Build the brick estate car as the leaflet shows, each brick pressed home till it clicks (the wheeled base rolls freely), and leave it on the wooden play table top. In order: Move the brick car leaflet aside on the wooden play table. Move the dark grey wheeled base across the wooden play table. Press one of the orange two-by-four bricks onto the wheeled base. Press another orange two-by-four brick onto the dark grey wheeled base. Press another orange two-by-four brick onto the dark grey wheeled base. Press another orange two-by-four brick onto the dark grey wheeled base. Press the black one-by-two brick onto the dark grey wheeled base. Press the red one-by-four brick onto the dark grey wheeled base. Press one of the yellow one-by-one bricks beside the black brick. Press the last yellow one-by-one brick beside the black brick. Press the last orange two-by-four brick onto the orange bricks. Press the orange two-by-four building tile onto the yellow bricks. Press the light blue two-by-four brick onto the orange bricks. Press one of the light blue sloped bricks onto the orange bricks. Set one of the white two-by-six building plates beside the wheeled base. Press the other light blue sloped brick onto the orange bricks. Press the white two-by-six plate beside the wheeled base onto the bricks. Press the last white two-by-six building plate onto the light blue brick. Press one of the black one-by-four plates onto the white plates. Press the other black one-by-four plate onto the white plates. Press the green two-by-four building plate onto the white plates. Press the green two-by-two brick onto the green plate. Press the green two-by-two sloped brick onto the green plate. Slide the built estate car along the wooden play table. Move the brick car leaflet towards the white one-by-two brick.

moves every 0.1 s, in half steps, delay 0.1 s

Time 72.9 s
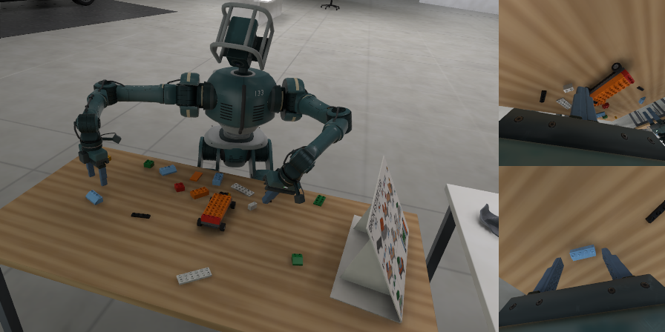C531 R378692530501600499578499437073e370637606 L527684502459588525411467469000e589628552

hold
hold
hold
B500501497
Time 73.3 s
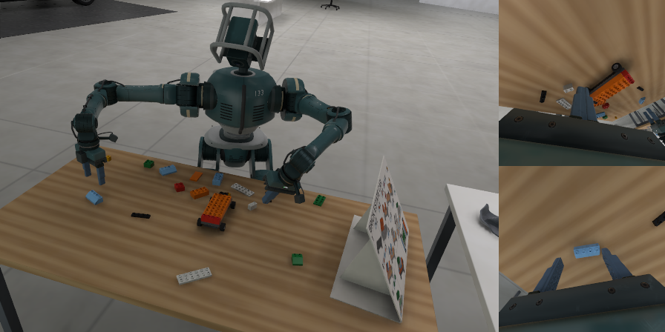C531 R377692531500600499580500440073e369637606 L527684502459588525411467469000e589628552

B501505486
B501510471
B502515457
B503519445
